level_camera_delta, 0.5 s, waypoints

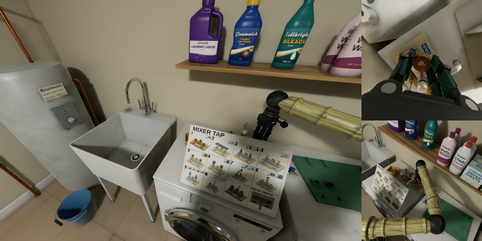R 461 487 554, 0 100 -1, -93 0 -38, 39. Base. Camera 1477, 0 56 83, 100 0 0

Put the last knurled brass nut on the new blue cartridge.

R505489517500397501491 B500500500
